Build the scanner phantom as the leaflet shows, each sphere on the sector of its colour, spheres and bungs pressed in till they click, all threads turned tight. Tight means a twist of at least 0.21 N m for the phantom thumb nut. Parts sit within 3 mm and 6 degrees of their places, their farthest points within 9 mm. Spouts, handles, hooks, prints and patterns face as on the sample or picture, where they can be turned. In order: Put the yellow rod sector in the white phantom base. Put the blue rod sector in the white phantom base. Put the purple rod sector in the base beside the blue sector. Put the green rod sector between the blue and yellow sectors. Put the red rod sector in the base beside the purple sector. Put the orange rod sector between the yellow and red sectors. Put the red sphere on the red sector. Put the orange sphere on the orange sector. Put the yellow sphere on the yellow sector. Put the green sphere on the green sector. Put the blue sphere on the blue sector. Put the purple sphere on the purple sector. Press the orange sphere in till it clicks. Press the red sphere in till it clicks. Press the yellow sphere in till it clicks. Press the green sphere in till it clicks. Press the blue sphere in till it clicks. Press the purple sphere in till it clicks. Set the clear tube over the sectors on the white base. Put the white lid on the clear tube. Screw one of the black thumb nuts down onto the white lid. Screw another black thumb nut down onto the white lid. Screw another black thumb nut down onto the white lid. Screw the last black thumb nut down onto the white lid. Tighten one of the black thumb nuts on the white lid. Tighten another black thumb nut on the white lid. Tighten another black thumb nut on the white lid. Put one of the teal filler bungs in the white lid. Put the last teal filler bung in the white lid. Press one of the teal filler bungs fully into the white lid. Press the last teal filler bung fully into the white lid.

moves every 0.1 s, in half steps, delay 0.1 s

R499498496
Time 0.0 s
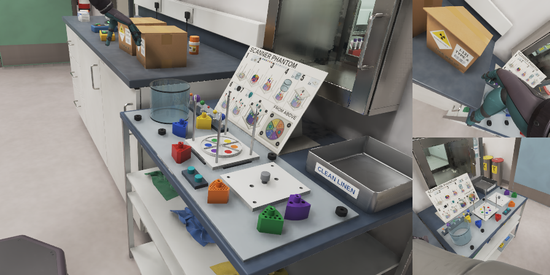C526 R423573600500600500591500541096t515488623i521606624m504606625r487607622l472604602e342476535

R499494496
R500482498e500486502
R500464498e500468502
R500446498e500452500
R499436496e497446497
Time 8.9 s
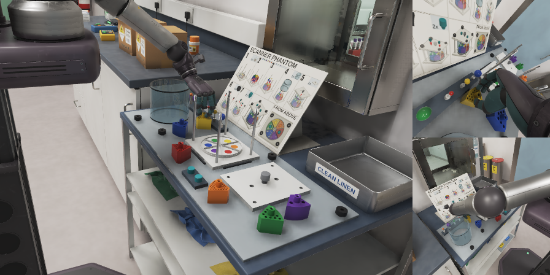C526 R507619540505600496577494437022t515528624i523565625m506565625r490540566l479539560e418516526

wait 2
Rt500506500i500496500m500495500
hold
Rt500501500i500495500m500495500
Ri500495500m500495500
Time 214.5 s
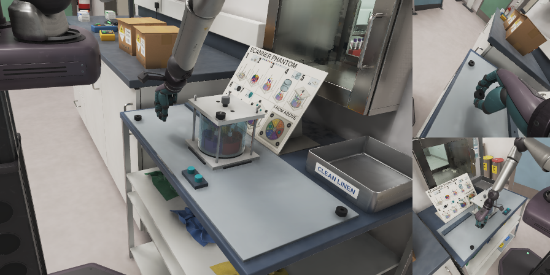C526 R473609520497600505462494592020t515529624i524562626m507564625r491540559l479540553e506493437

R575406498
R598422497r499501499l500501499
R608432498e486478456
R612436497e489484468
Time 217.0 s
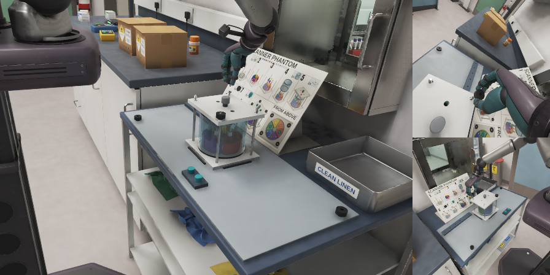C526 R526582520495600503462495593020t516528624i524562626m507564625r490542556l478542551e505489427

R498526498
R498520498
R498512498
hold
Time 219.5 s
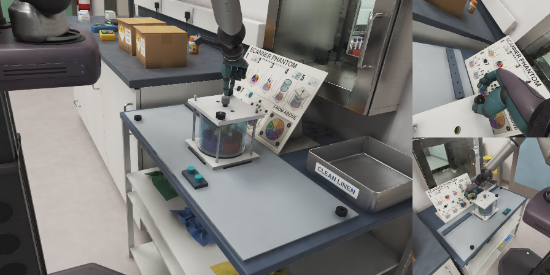C526 R524589524501600505524495597043t514515625i524572626m507572625r490541560l478540554e500476436

R498498529500494500500t502506499r500499505l500501504
R508498529500494500500t501508499
R521498522500494500500t499509499r500501503
R529498512500494500500t497509499r500500502l500500501
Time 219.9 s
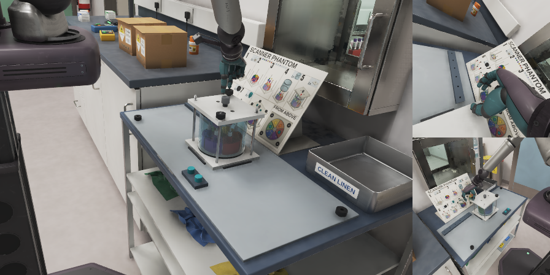C526 R525590529500600505521495598039t520518624i524572626m507573625r490540565l478541558e501477440

R532498497502494498500t495507499
R532496487502492498500t492505500
R523498474t491500501l501499502
R513500466500492500500t492495501
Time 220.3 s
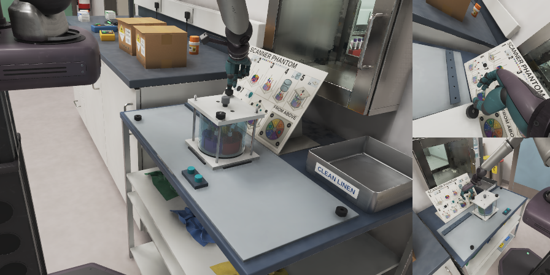C526 R530589529500600506517495598027t516531623i524572626m507573625r490540566l478540559e502480438

R500502465500492500500t494491501l500499501
R489500468500492500500t498487502
R475500473500494500500t501486502
R469500482500494500500t504488502l501500500
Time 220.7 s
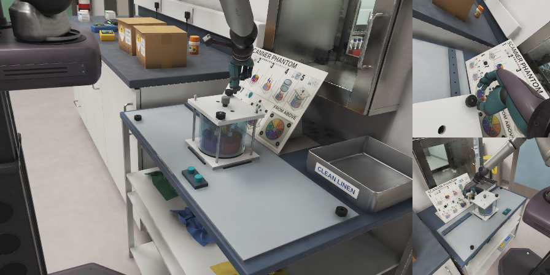C526 R529589524500600505513495599035t508523624i524572626m507573625r490540566l478539560e502481432

R464500496500494500500t506491501
R467500507500494500500t507496501
R475498518500494500500t506500500
R483500524500494500500t504503500
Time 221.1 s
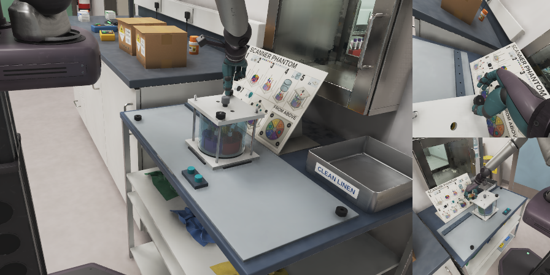C526 R524589524500600505510495599044t515513625i524572626m507573625r490540566l479539560e502480432

R494498528500494500500t503505500
R504498528500494500500t501506500
R517498523500494500500t499508500
R524498515502492500500t497509499
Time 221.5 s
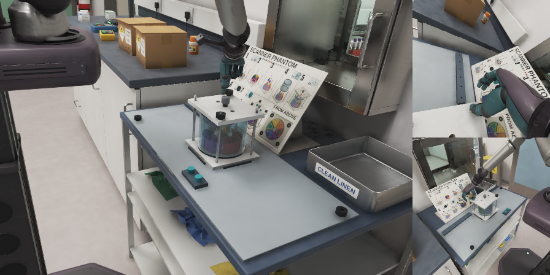C526 R523589529499600505506495600042t521515625i524572626m507573625r490540566l479539560e503482436

R531498503t495509499
R532500489500494500500t491506499
R528500477500494498500t490501500
R520500469500492498500t490495500
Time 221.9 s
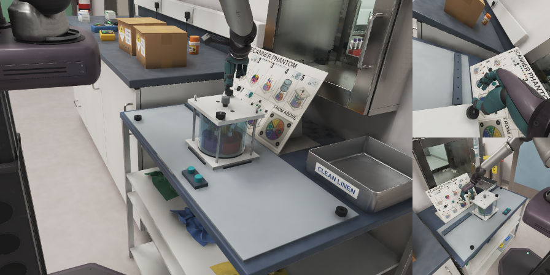C526 R528589530499600505502495600027t517531623i524572626m507573625r490540566l479539560e504485435

R506500464t493491501
R494500464500494500500t496488501
R480502467500494502500t500487502
R472502477500492500500t503488502
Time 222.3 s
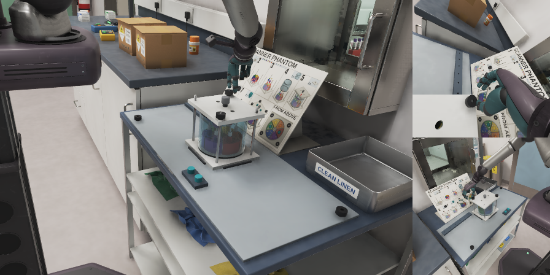C526 R529589524499600505499495600034t508523623i524572626m507573625r490540566l479539560e504486430

R467500489500494500500t506491501
R466498504500494500500t508496501
R472498514500494500500t506500500
R478500521500494500500t505504500
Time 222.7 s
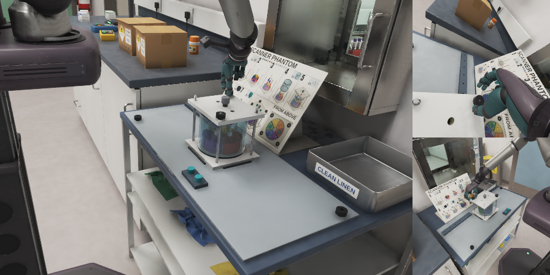C526 R523589524499600505495495600045t514513625i524572626m507573625r490540566l479539560e503485429

R490500527500494500500t503505500
R500498529500494500500t501507500
R512498524500494500500t499509500
R522498518502494500500t497510499
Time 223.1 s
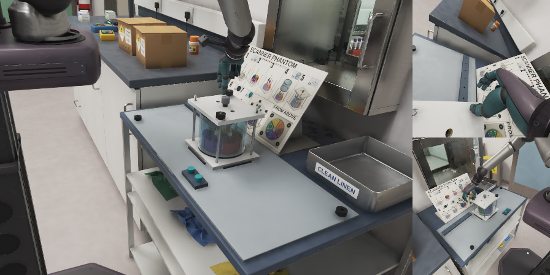C526 R522589529498600505491495599042t521515625i524572626m507573625r490540566l479539560e504486433

R530498508502494500500t495509499
R536500496500494500500t492505499
R531500483500494500500t491500500
R523500472500494498500t492496500
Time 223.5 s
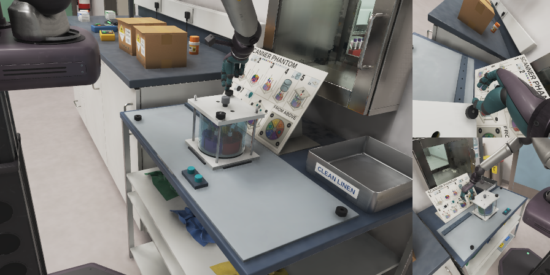C526 R527589530498600505487495599028t517530623i524572626m507573625r490540566l479539560e505489434

R509500465500494498500t494492501
R498500464500494500500t497489502
R486500466500492500500t500487502
R477502472t503487502
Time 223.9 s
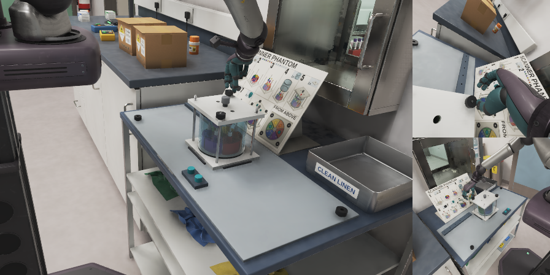C526 R528589525498600505483495598033t508525624i524572626m507573625r490540566l479539560e505490429

R480500482500496500500t506490501
Rt508495501
Rt508500500
Rt503504500
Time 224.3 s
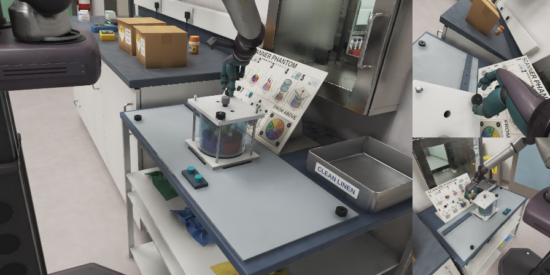C526 R525589523498600505481495598043t515514625i524572626m507573625r490540566l479539560e505489427

Rt501506500
R498500498t500506500
R488500501t499506500
R477500505t499507499
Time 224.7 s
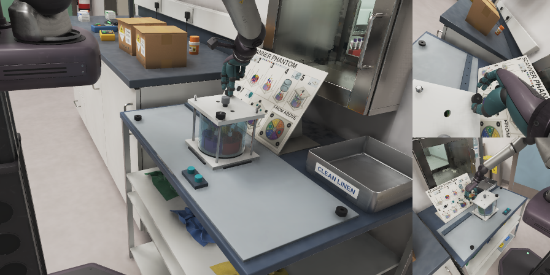C526 R525589523498600505482495598041t515517625i524572626m507573625r490540566l479539560e505489427

R472498512
R474498522t502508499
R484498530t503510499
R497498533t501512499
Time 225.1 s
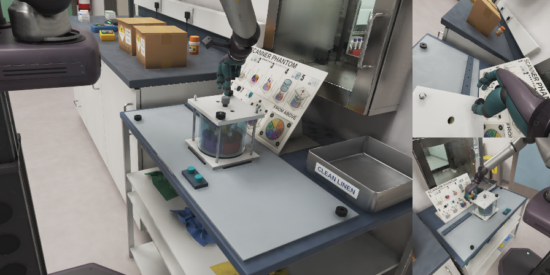C526 R521589525498600505482495598042t517516625i524572626m507573625r490540566l479539560e504488430

R511498532t499512498
R522498524
R529498510t495504499
R530500497t495500500
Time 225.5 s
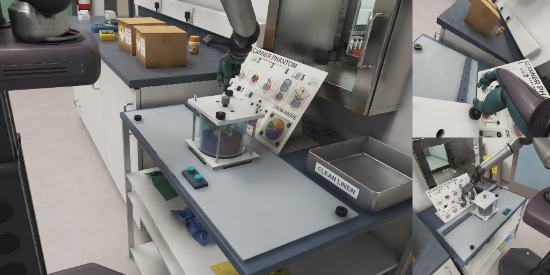C526 R524589530498600505482495598029t517529623i524572626m507573625r490540566l479539560e505489434

R526498486t496497501
R519500477t497494501
R510500469t499492501
R498500466t500490502
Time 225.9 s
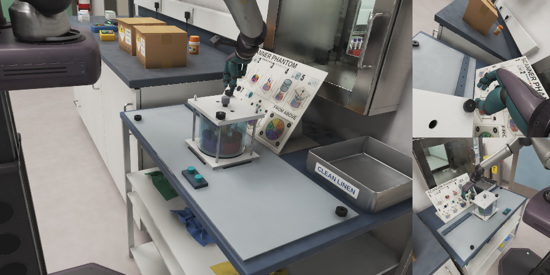C526 R528589528498600505482495598027t512530623i524572626m507573625r490540566l479539560e505491432

R485500469t502488502
R475502473t504488502
R478506474t507491501
R488510472t508496501
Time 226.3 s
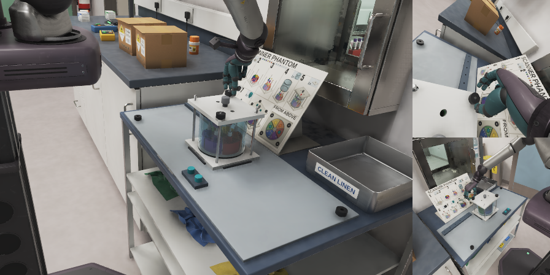C526 R526590522498600505482495598041t513517625i524572626m507573625r490540566l479539560e505490427

R497508478t504501500
Rt500504500
Rt499505500
Rt499506500i500494500m500495500
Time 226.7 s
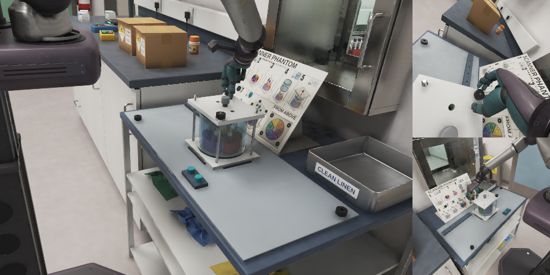C526 R526591520498600505482495598039t516519625i524572626m507573625r490540566l479539560e504490425

Rt499506500
R498500500t499506500i500494500m500495500
Rt499500500i500494500m500495500
Ri500494500m500495500
